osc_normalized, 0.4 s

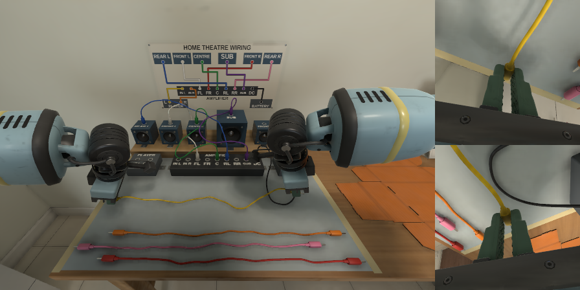R 502 -213 74, 5 -38 -92, 98 -15 12, 11. L 499 301 41, 4 37 -93, -98 -14 -10, 11. Base. Head 0 37. Camera 230 0 430, 80 0 -60, 0 -100 0

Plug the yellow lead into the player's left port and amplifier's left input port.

[0.057, 0.400, 0.212, 0.330, -0.211, -0.223, 1.00, 0.022, -0.015, 0.238, -0.330, -0.187, 0.183, 1.00, 0.000, 0.000, 0.000, 0.000, 0.000]
